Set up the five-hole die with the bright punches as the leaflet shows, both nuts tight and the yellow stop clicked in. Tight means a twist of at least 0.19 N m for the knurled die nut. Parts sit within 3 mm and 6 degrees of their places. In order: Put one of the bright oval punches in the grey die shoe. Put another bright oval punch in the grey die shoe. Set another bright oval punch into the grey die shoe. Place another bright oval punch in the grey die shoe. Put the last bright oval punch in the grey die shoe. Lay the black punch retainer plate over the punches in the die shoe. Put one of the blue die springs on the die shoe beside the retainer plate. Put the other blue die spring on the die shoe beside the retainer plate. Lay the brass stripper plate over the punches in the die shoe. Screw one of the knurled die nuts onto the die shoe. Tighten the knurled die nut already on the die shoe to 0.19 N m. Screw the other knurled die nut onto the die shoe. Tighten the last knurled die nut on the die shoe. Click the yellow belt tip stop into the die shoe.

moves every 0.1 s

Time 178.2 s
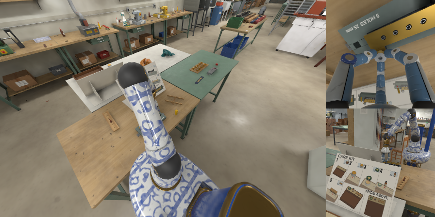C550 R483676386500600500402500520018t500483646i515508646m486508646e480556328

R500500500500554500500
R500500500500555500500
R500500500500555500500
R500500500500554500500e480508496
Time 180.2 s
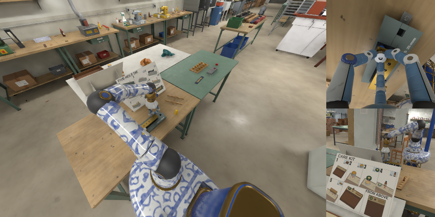C550 R484676385500600500555500417018t500483646i514509646m485508646e447579322

R500499501500555500500e489515498
R500500501500555500500e487519498
R500500501500551500500e488521499
R500499501500533500500
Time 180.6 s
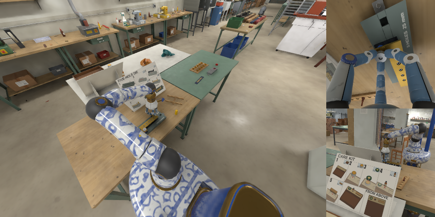C550 R483676385500600500484500401018t500483646i515509646m486509646e442587321

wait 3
Rt500509496i491493495m508492495
Rt500499500i499500500m501500500
Ri501500500m499500500
R501500501500495500500t500498500i501500500m498500500
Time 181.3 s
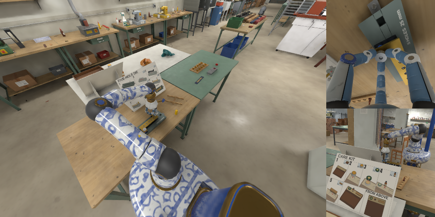C550 R483676385500600500480500402022t500482647i517510647m484510647e442588321

R501500501500476500500i501500499m498500499
R500500501500456500500t500497500i502500500m498500500e506490501
R500500500500445500500t500497500i503501500m497502500
R500500499500443500500i502501500
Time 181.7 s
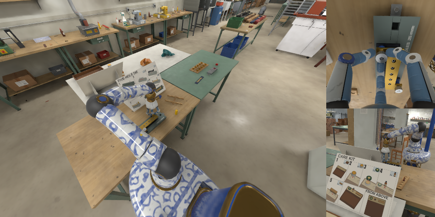C550 R483676386500600500541500409027t500479647i519511647m482511646e444584321

R501500499500442499500t500498500m498501500e509485501
R501500500501442499500
R500500500500442500500e510486501
R500499500500442500500t500499500
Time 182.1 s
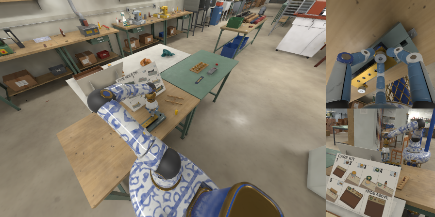C550 R484676386500600500595500470029t500477647i520511647m480511646e448577322

R500499500500442500500
R500499500500443500500e513485502
R500500500500443500500m499500500
R500500500500442500500
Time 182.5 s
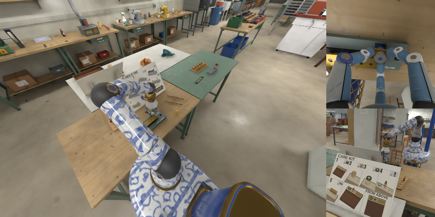C550 R483676386500600500587500550030t500476647i520511647m480511646e454571323

R500500500500442500500
R500499500500442500500e515487503
R500499500500443500500
R500500499500443500500
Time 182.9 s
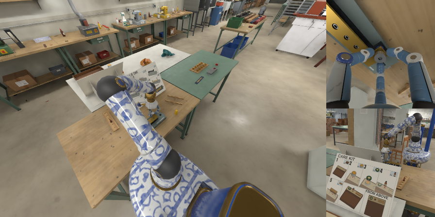C550 R484676386500600500522500598030t500476647i520511647m479511646e461565324

R500500500500442500500
R500500500500442500500e518490503
R500499500500442500500
R500499500500442500500
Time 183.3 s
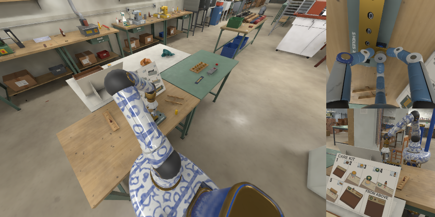C550 R484676386500600500442500581030t500476647i520511647m479511646e469560325

R500499500500442500500
R500500500500443500500e516493504
R500500499500443500500
R499500499500442500500
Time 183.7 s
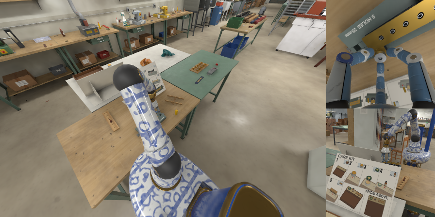C550 R484676386500600500403500522030t500476647i520511647m479511646e477557327

R500500500500442500500
R500500500500443500500
R500499500500443500500e515496503
R500499500501442500500
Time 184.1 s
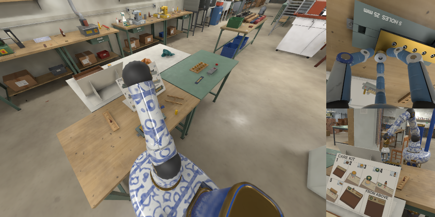C550 R483676386500600500424500435030t500476647i520511647m479511646e484555329

R500500500501442500500
R500500500500446500500
R500500500500466500500
R500500500500487500500
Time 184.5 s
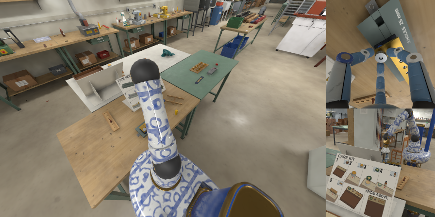C550 R483676386500600500476500403030t500476647i520511647m479511646e490554330

hold
hold
Rt500503500i497499500m502499500
R500499500t500505500i496498500m504498500e506499501
Rt500505500i496498500m504498500e508499501
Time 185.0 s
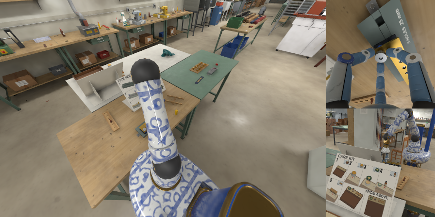C550 R483676386500600500476500403026t500479647i518510647m481511646e491554330

R501499500500501500500t500505500i496497500m504498500
R500499500t500505500i499500500m504498500
R500499500500504500500t500500499m504498500
R500499500500522500500t500506497i492495496m507496497
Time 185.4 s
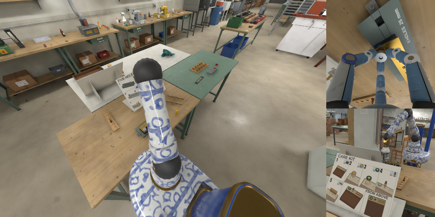C550 R484675386500600500474500403022t500482647i517510647m484509647e492554330

R500500500500541500500t500511494i484490491m513492492
R500500500500552500500t500513494i483490491m514491491
R500500500500555500500t500514493i482490490m515490490
R500499500500555500500t500515493i480489489m516489490
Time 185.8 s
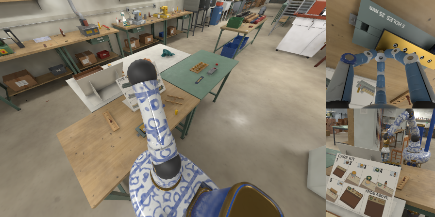C550 R484676386500600500420500441018t500483646i515509646m486509646e487554329

R500499499500555500500t500516492i480489488m517489489
R500499499500555501500e482504496
R500499500500555501500
R500499500500555500500
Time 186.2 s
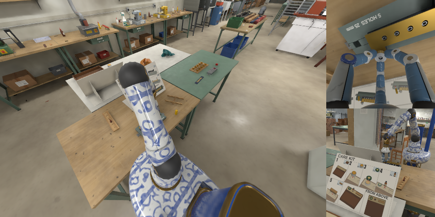C550 R484676386499600500401499516018t500483646i515509646m485508646e480556328

R500499499499555500500
R500499499499555500500
R499499499500555500500
R499499500500555500500e479508495
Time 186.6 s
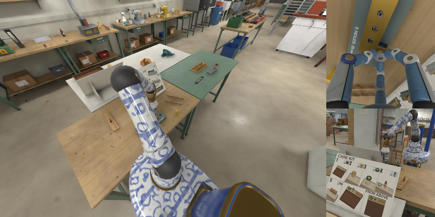C550 R484676385500600500442500582018t500483646i514509646m485508646e473558326

R499499500500555500500
R499499500500555500500i482487488m518489488
R500499500500555500500
R500499500500555500500
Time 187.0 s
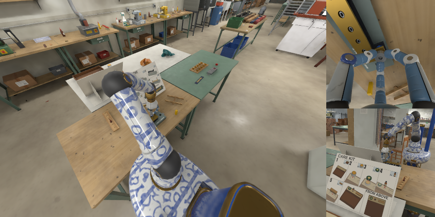C550 R484676385500600500518500598018t500483646i514509646m485508646e466562325

R499499500500555500500e480512495
R499499500500555500500
R499499500500555500500
R499499500500556500500
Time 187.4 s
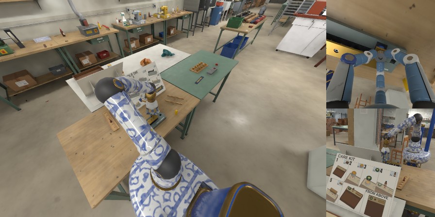C550 R484676385500600500577501564018t500483646i514509646m485508646e458567324

R499499500500556500500e482515496
R500499500500555500500
R500499500500555500500
R500499500500555500500
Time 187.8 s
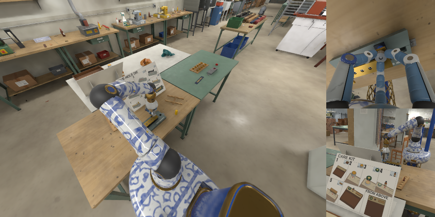C550 R483676385499600500598501480018t500483646i515509646m485508646e452573322

R500499500500555500500e486517497
R500499501500555500500
R500499501500552500500
R500499500500533500500
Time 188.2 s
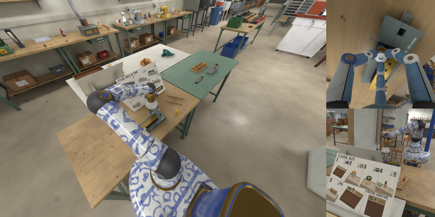C550 R483676385499600500563500422018t500484646i515509646m485508646e447579321

R500499500500513500500
Rt500513494i484488490m515491491
Rt500510495i487490492m512493494
Rt500508497i490492495m509495496
Rt500503499i496497499m503498499
Rt500499500i500501500m500500499
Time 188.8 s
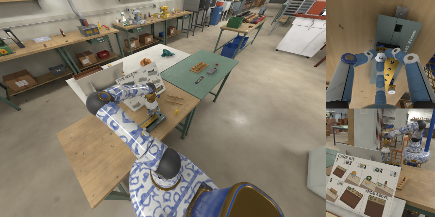C550 R483676385500600500546500411020t500483647i516509647m485508646e446580321

R500499500500499500500i501501500m499500500
R501500500500495500500t500498499m499501499
R501500500500478500500t500498499i502500499m498501499e503496501
R500500500500459500500t500497499i503501499m498502499
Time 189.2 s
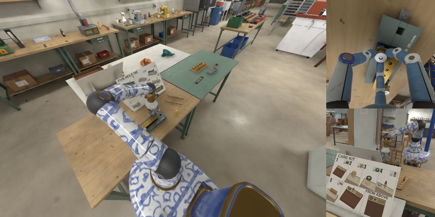C550 R483676385500600500564500423024t500480646i518510647m482509645e447579321

R500500500500448499500t500498500m498502500
R500500500500446499500i501501500m499501500e511486502
R500499500500445500500t500499501i501501500m499500501
R500499500500445500500t500498501m499501501
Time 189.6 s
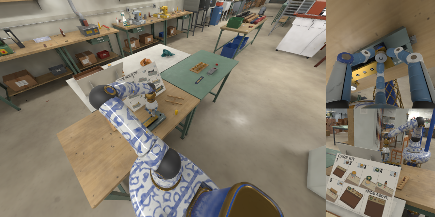C550 R483676385500600500600500490028t500478646i520512646m481510646e452573322

R500500499500445500500e514487502
R500500499500445500500
R500500500500445500500
R500499500500446500500
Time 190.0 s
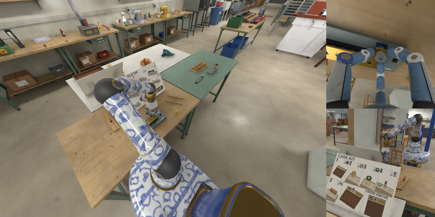C550 R483676385500600500577500564030t500477647i520512646m480511646e458567323

R500499500500445500500e515488503
R500499500500445500500
R500500500500445500500
R500500500500445500500
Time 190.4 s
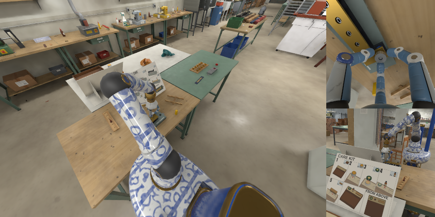C550 R483676385500600500508500600030t500477647i520512646m480511646e465562325

R500500500500446500500
R500500500500446500500e516492503
R500499500500445500500
R500499499500445500500
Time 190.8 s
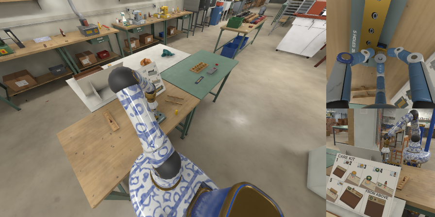C550 R483676385500600500435500576030t500477647i520512646m480511646e473558326

R500499500500445500500
R500500500500445500500
R500500500500445500500e514496503
R500500500500446500500
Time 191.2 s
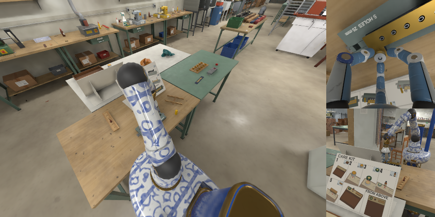C550 R483676385500600500400500507030t500477647i520512646m480511646e480556328

R500500500500446500500
R500500500500445500500
R500500500501445500500
R499499499501445500500
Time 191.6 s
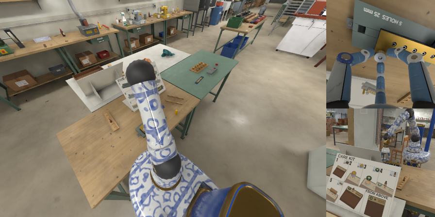C550 R483676385500600500425500434030t500477647i520512646m480511646e487554329

R500499499500445500500
R500500500500449500500e513499503
R500500501500467500500
hold
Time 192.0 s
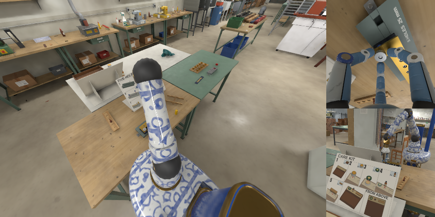C550 R483676385500600500474500403030t500477647i520512646m480511646e492554330

hold
hold
Rt500505500i496498500m503498500
hold
R501500500500501500500t500505500m503498500
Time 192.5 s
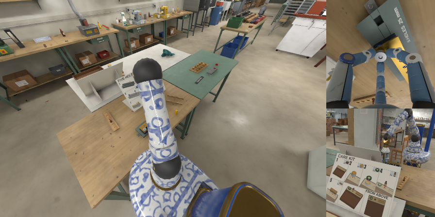C550 R483676385500600500474500404025t500480647i518511646m482510646e492554330

Rt500501500i496498500m504498500
R501500500i496497500
R501500500500504500500t500499499i501500500m504498500
R501500500500522500500t500507497i494496497m506497497
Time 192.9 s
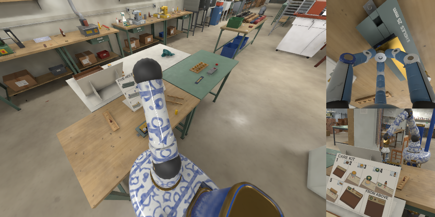C550 R484676386500600500468500405022t500480647i516510647m484509647e492554330

R500500500500541500500t500514494i487492492m513492492
R500500500500551500500t500516493i482490490m517489489
R500500500500554500500t500516492i481489488m518488488
R500499500500555500500e481503497
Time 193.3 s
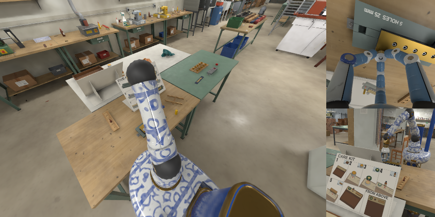C550 R484676386500600500413500451018t500483646i515509646m486508646e487554329

R500499500500555500500
R500499500500554500500t500515493
R500499499500554500500
R500499499500555500500e482506496
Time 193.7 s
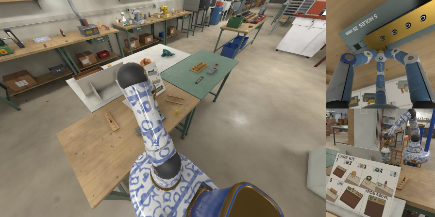C550 R484676385500600500404500527018t500483646i515509646m485508646e480556328

R500499499500555500500
R500499500500554501500
R500499500500554501500
R500499500500555500500e480509496
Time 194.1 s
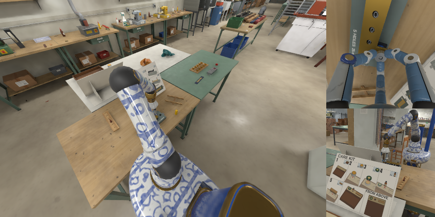C550 R484676385500600500451500587018t500483646i515509646m485508646e473558326

R499500500500555500500
R499499500500554500500
R500499500500554500500
R499500500500555500500e480512496
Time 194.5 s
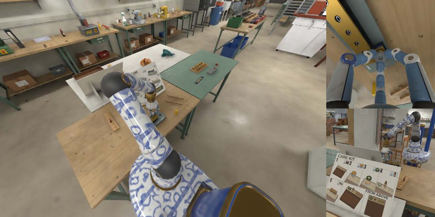C550 R484676385500600500527500596018t500483646i515509646m485508646e465562325

R499499500500555500500
R499499500500554500500
R500499500500554500500
R500499500500555500500e482514496
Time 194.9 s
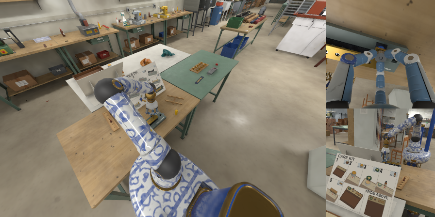C550 R483676385500600500582500557018t500483646i514509646m485508646e458567324

R500499500501555500500
R500499500501554500500
R500499500500554500500e485515497
R500499501500555500500
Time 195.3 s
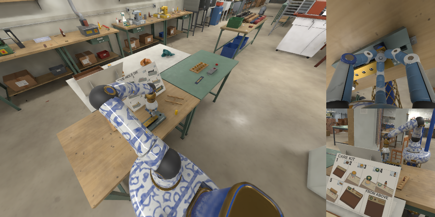C550 R483676385500600500596500473018t500483646i515509646m485508646e451574322

R500499501500555500500
R500499500500554500500e488515497
R500499500500551500500
R500499500500533500500
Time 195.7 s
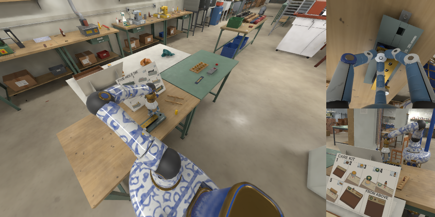C550 R483676385500600500553500415018t500483646i515509646m485508646e447580321

R500499500500513500500
hold
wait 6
Rt500508497i490494495m510494495
Rt500501500i499500500m501500500
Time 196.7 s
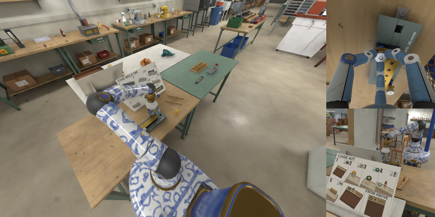C550 R483676385500600500549500413018t500483646i515509646m485508646e446580321

R500498500500499500500t500499500i501500500m499500500
R500499500500495500500t500499500i501501500m499501500
R501500500500478500500t500498499i501501499m499501499
R501500500500460500500t500497499i502501499m498501499e507491502
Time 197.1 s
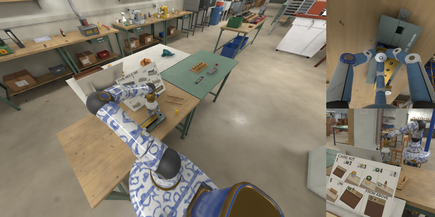C550 R483676385500600500559500420023t500481646i517511646m483509646e447579321

R500499500500449500500m498501499
R500499500500446500500
R500500499500446500500t500498501i501500501m498501501
R500500499500446500500i501500501e512487502
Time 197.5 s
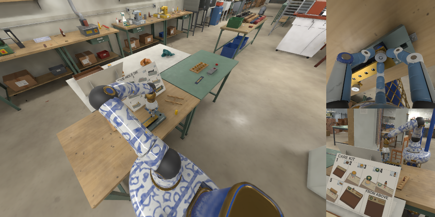C550 R484676385499600500598501482027t500478646i518511646m481510645e452573322

R500500500500446500500i501500501m499501501
R500500500500446499500i501500500
R500499500500446500500
R500499500500446500500e516487502
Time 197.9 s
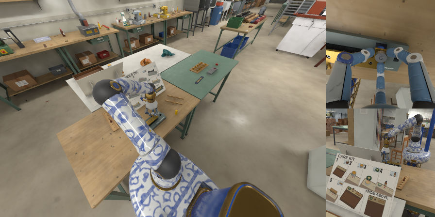C550 R483676385500600500583500556029t500477647i520511646m480511646e458568323

R500499500500446500500
R500500500500446500500
R500500500500446500500
R500500500500446500500e516490503
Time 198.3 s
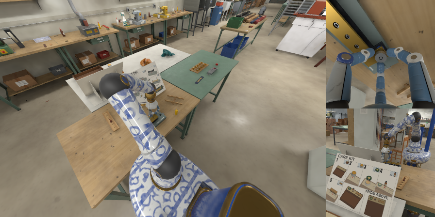C550 R484676385500600500519500598030t500477647i520511646m480511646e465562325

R499499500500446500500
R499499500500446500500
R500500500500446500500
R501500499500445500500e516493504
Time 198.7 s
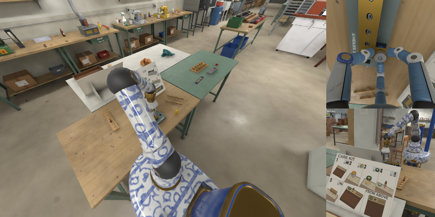C550 R483676385500600500445500583030t500477647i520511646m480511646e472558326

R500500500500446500500
R500500500500446500500
R500499500500446500500
R500499499500446500500
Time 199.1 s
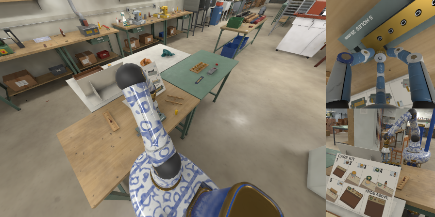C550 R483676385500600500402500520030t500477647i520511646m480511646e479556328

R499500499500446500500
R500500500500446500500e514497503
R500500500500446500500
R500499500500446500500
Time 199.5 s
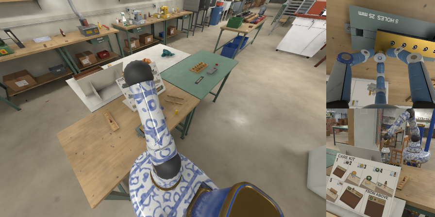C550 R483676385500600500417500445030t500477647i520511646m480511646e486555329

R500499500500446500500
R500500500500450500500
R500500500500468500500
hold
